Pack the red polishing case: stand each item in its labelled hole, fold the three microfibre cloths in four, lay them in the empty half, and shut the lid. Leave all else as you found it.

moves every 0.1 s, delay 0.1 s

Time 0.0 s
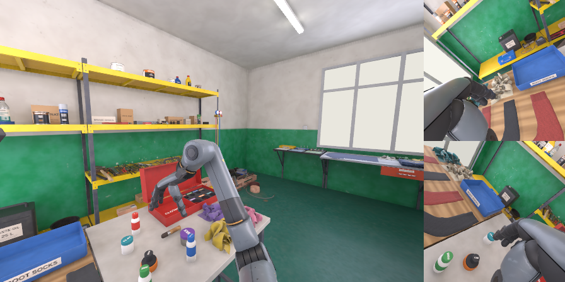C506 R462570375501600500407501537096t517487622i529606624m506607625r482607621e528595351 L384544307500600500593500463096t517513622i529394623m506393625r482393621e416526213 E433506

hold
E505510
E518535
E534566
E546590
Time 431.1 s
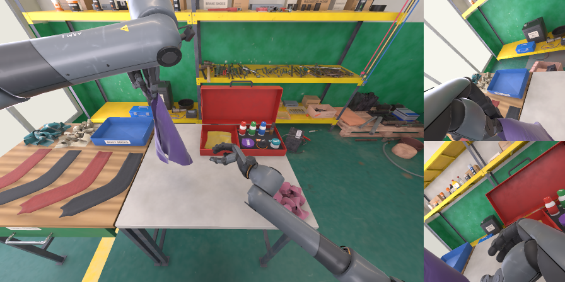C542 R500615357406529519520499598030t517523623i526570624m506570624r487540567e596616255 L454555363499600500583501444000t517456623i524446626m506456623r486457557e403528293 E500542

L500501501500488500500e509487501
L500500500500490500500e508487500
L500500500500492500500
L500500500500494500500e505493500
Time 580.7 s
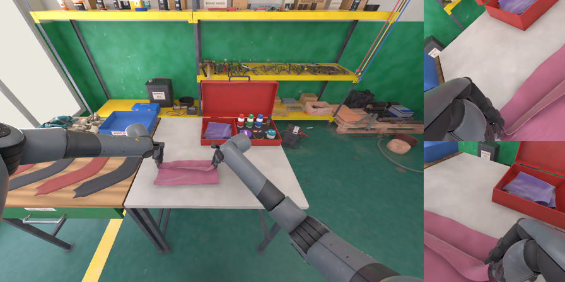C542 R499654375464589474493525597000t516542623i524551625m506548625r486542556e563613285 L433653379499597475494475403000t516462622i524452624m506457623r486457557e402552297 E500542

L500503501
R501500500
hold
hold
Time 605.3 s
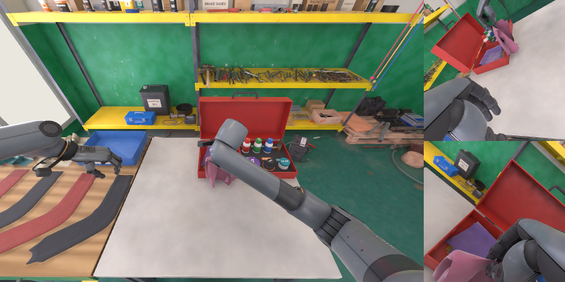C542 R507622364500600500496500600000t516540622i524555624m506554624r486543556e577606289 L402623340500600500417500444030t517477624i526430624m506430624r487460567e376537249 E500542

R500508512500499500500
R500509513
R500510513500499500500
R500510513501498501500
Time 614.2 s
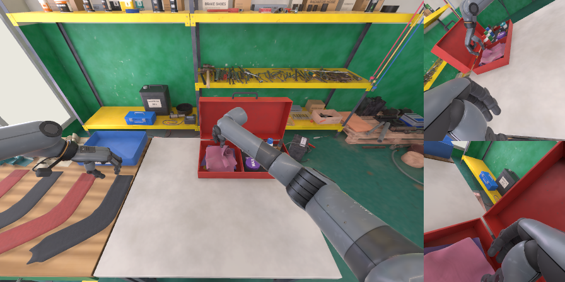C542 R506640400503600495448506585028t517524623i526569625m506569625r487540566e563590305 L402624340500600500417500444030t517477624i526430624m506430624r487460567e376537249 E500542

R503495489501490501500
R503494489501491501500
R503495489500491501500
R503495489500490501500
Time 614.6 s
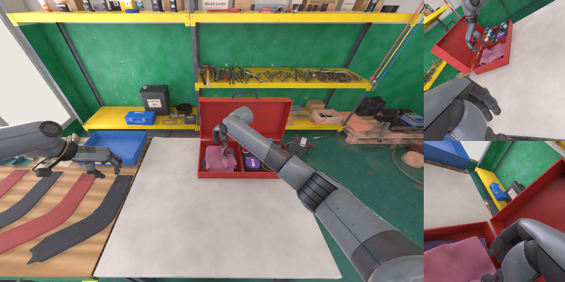C542 R507637395502600497436504577028t517524623i526569625m506569625r487540566e569592303 L402624340500600500417500444030t517477624i526430624m506430624r487460567e376537249 E500542

R503495489501490501500
R503495489501490501500
R503495489501490501500
R503495489500491501500
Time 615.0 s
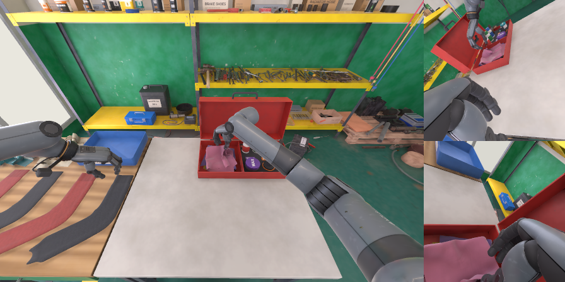C542 R509635390501600499424501564028t517524623i526569625m506569625r487540566e575593301 L402624340500600500417500444030t517477624i526430624m506430624r487460567e376537249 E500542

R503495489500491501500
R503495492501492500500
R501497494500495500500
R501499496500497500500
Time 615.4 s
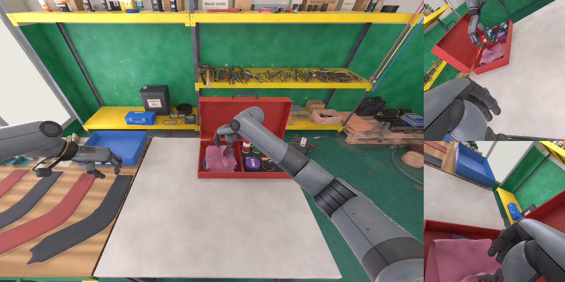C542 R510633386500600500417500556028t517524623i526569625m506569625r487540566e578593300 L402624340500600500417500444030t517477624i526430624m506430624r487460567e376537249 E500542

hold
hold
hold
R499500500500501500500t500502500i500498500m500498500
R499501499500503500500t500506499i500496499m500496499r500500499
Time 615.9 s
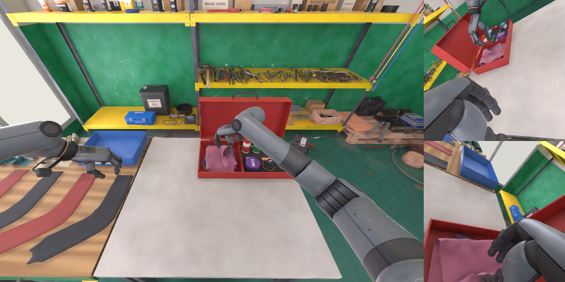C542 R510633386500600500416500555028t517524623i526569625m506569625r487540566e578593299 L402624340500600500417500444030t517477624i526430624m506430624r487460567e376537249 E500542

R498503498500505501500t500501500i500499500m500499500r500500501
R498504498500506500500i500501500
R496505498500508500500r500500501
R496506498500510500500
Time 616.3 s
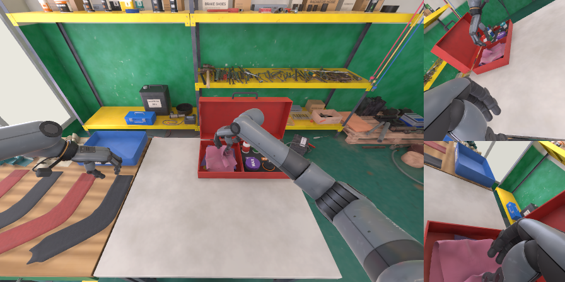C542 R509634385500600500421500561024t517526623i525568625m506567625r487540567e578596298 L402624340500600500417500444030t517477624i526430624m506430624r487460567e376537249 E500542

R496506497500510500500
R495505497500509500500
R496506497500510500500
R496506497500510500500
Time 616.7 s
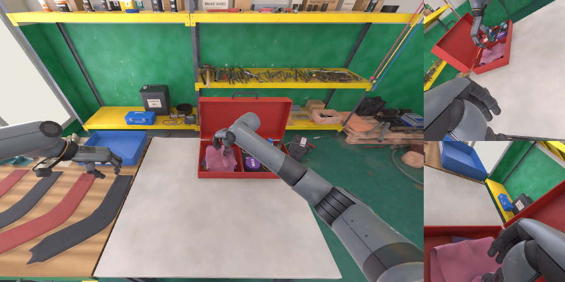C542 R507637384500600500431500573025t517526623i525568625m506568625r487540567e577599296 L402624340500600500417500444030t517477624i526430624m506430624r487460567e376537249 E500542

R496506497500510500500
R496506498500510500500
R496506497500510500500
R496506497500509500500
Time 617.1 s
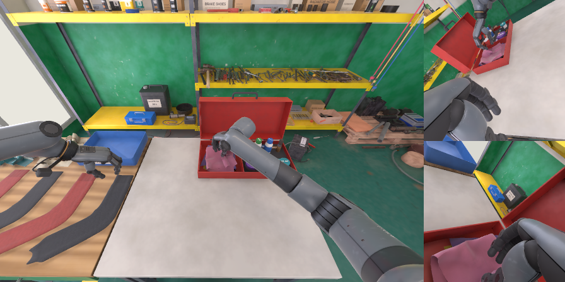C542 R505640383500600500443500583025t517526623i525568625m506568625r487540567e575602294 L402624340500600500417500444030t517477624i526430624m506430624r487460567e376537249 E500542

R496506497500509500500
R496506497500510500500
R496505498501509500500
R496504498501507499500
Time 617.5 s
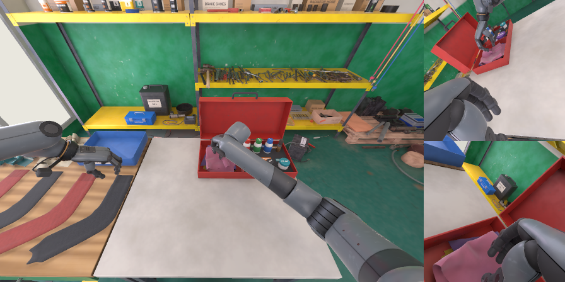C542 R504642382500600500456500590025t517526623i525568625m506568625r487540567e573605292 L402624340500600500417500444030t517477624i526430624m506430624r487460567e376537249 E500542

R497504498500505499500
R499502499500503500500
hold
R501500500
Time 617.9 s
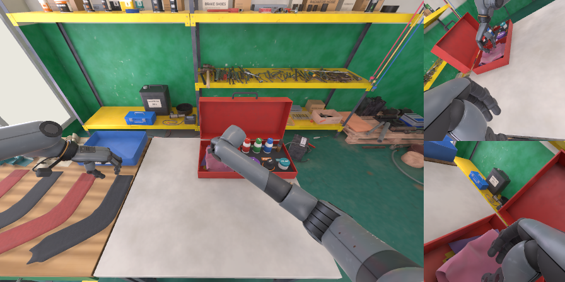C542 R502643381500600500462500593025t517526623i525568625m506568625r487540567e572606291 L402624340500600500417500444030t517477624i526430624m506430624r487460567e376537249 E500542

hold
hold
R500502500
R500503500501501500500
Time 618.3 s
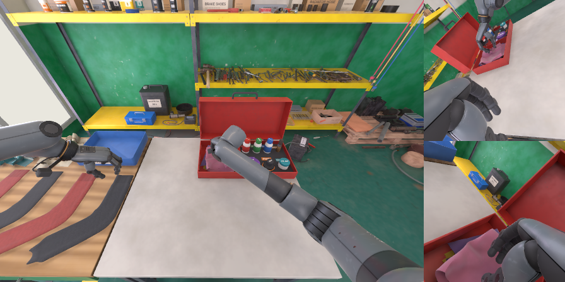C542 R503643381500600500462500593025t517526623i525568625m506568625r487540567e571606291 L402624340500600500417500444030t517477624i526430624m506430624r487460567e376537249 E500542

R501506499502501501500
R501508499503501501500
R502510499503501501500
R502513499504501502500
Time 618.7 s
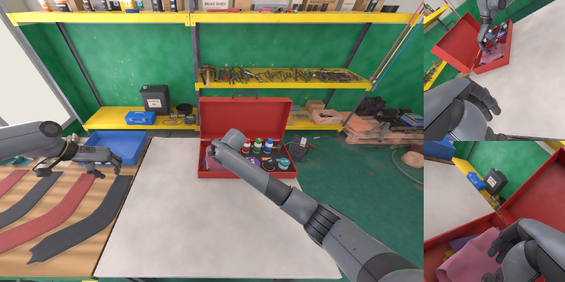C542 R503646381499600504464496593025t517526623i525568625m506568625r487540567e572608289 L402624340500600500417500444030t517477624i526430624m506430624r487460567e376537249 E500542

R503513499504502501500
R504512499504502501500
R507508499
R511504500e511500496
